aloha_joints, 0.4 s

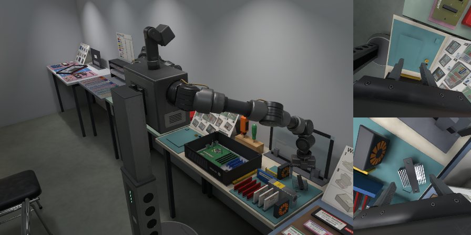R joints 74 37 -119 41 -54 19 -121, 576 -516 83, 0 0 -100, 70 -71 0, 88. L joints 99 57 -122 129 -67 -11 -106, 374 364 228, 1 -1 -100, 100 10 1, 43. Torso joints 879. Base. Camera -600 -1277 1054, 46 78 -42, 84 -53 -7
[1.736, 1.002, -2.135, 2.259, -1.173, -0.197, -1.854, 0.39, 1.299, 0.641, -2.082, 0.711, -0.940, 0.330, -2.110, 0.80, 0.879, 0.000, 0.000, 0.000]

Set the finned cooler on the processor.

[1.752, 1.033, -2.136, 2.262, -1.190, -0.187, -1.878, 0.39, 1.299, 0.645, -2.079, 0.721, -0.938, 0.321, -2.108, 0.80, 0.879, 0.000, 0.000, 0.000]
